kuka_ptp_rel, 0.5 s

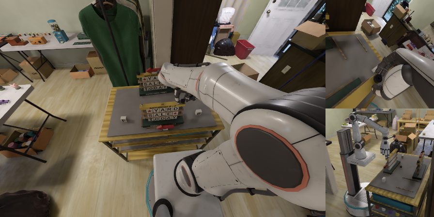R joints -12 -9 129 -62 70 79, 478 -35 251, -3 0 -100, 43 -90 -1, 40, tips 22 36 176, 33 97 178, 9 97 178, -14 57 94, -31 55 85. Torso joints 540. Base. Head -6 53. Camera 14 149 798, 60 -6 -80, -11 -99 0

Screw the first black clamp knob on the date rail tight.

PTP_REL {A1 11.07, A2 -9.91, A3 8.26, A4 21.24, A5 -29.95, A6 -38.47}
GRIP(40.1)
